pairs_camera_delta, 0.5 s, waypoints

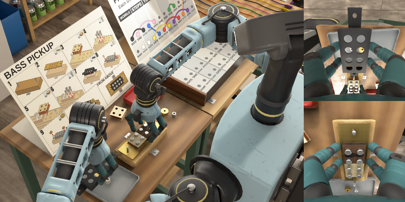R -19 90 1231, -2 68 73, 80 45 -39, 51, tips 18 -34 131, 19 34 131, -19 34 131, -19 -34 131. L -151 187 1074, -1 68 73, -81 -44 40, 48, tips 19 32 130, 19 -32 131, -19 -32 131, -19 32 131. Base. Camera 1016, 1 -68 -73

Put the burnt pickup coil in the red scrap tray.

R: position x=+1 y=+0 z=+0 rotation rx=-0.1 ry=-0.1 rz=+0.1 grip=-12 thumb thumb_x=+0 thumb_y=+7 thumb_z=+0 index index_x=+0 index_y=-7 index_z=+0 middle middle_x=+0 middle_y=-7 middle_z=+0 ring ring_x=+0 ring_y=+7 ring_z=+0 | L: position x=+0 y=+0 z=+0 rotation rx=-0.2 ry=+0.1 rz=+0.7 grip=-15 thumb thumb_x=+0 thumb_y=-12 thumb_z=-2 index index_x=+0 index_y=+19 index_z=-5 middle middle_x=+0 middle_y=+20 middle_z=-4 ring ring_x=+0 ring_y=-19 ring_z=-5 | base forward=+0 left=-1 turn_left=+0.0
